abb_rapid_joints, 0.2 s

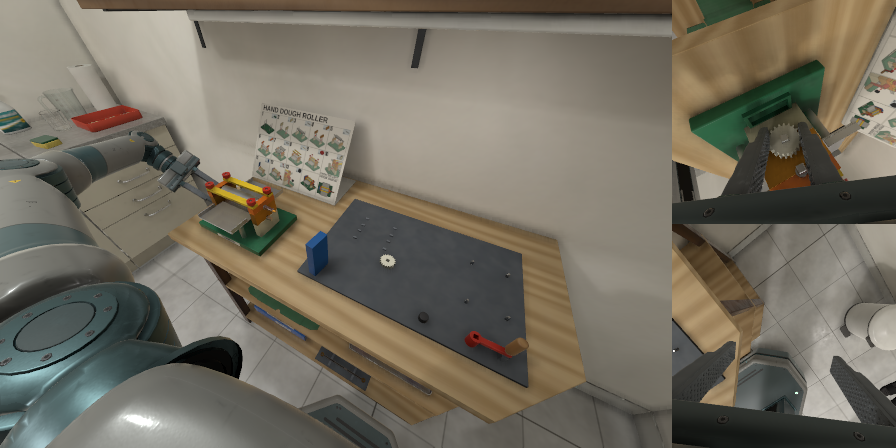R joints 70 80 -47 127 -78 111 -88, 405 -444 185, 0 0 -100, -69 -72 0, 128. L joints 77 85 -92 53 -34 91 43, 472 684 74, 26 -71 -65, 93 0 37, 39. Torso joints 617. Base. Head 29 44. Camera 125 41 546, 63 35 -70, 49 -87 0
T_ROB_R: MoveAbsJ [69.8,79.8,-46.6,127.2,-78.1,110.6,-87.9], vmax, fine, tool0;
T_ROB_R: g_MoveTo 128.0;
T_ROB_L: MoveAbsJ [76.7,84.6,-91.7,53.2,-34.3,90.6,43.1], vmax, fine, tool0;
T_ROB_L: g_MoveTo 38.7;
Set_torso [616.8];
Set_base [0.0,0.0,0.0];
Set_head [29.0,44.1];

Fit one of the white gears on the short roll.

T_ROB_L: MoveAbsJ [76.6,84.6,-91.7,53.3,-34.2,90.5,43.1], vmax, fine, tool0;
T_ROB_L: g_MoveTo 51.7;
Set_base [0.0,0.1,0.0];
